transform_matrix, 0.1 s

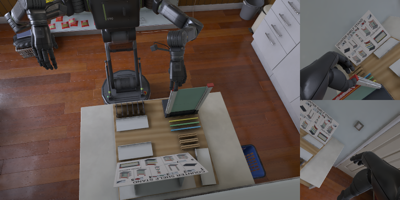R 472 -282 1317, 0 0 -100, 100 0 0, 96, tips 15 -12 123, 21 106 124, 4 106 125, -13 107 122, -28 104 102. L 608 238 1197, 5 6 -100, -99 10 -4, 19, tips 15 -30 125, 24 -63 126, 6 -64 125, -10 -40 66, -21 -39 59. Base. Camera 1096 19 1981, -47 11 -88, 15 99 4
right matrix: 0.000 1.000 0.003 0.472 1.000 0.000 0.001 -0.282 0.001 0.003 -1.000 1.317; gripper: 0.096; thumb: 0.015 -0.012 0.123; index: 0.021 0.106 0.124; middle: 0.004 0.106 0.125; ring: -0.013 0.107 0.122; little: -0.028 0.104 0.102
left matrix: -0.102 -0.994 0.048 0.608 -0.993 0.105 0.060 0.238 -0.064 -0.041 -0.997 1.197; gripper: 0.019; thumb: 0.015 -0.030 0.125; index: 0.024 -0.063 0.126; middle: 0.006 -0.064 0.125; ring: -0.010 -0.040 0.066; little: -0.021 -0.039 0.059
base: 0.000 0.000 0.000

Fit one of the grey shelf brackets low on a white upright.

right matrix: 0.000 1.000 0.003 0.472 1.000 0.000 0.000 -0.282 0.000 0.003 -1.000 1.317
left matrix: -0.230 -0.969 0.092 0.603 -0.968 0.238 0.086 0.205 -0.105 -0.070 -0.992 1.181; gripper: 0.011; thumb: 0.016 -0.038 0.122; index: 0.023 -0.057 0.124; middle: 0.006 -0.061 0.124; ring: -0.010 -0.040 0.065; little: -0.022 -0.039 0.059
